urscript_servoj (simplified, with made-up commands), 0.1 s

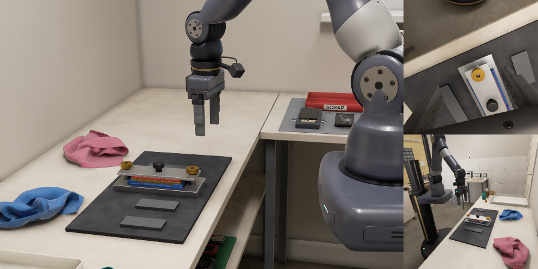R joints 34 35 97 0 47 164, 403 -231 178, 0 -1 -100, 31 95 0, 80. Torso joints 539. Base. Camera 323 979 557, 7 -95 -32, -100 -7 -2
servoj([0.5913, 0.6090, 1.7005, -0.0047, 0.8278, 2.8682])
rq_move(70)
set_torso([0.539])
set_base([0.000, 0.000, 0.0000])

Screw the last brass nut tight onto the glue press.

halt
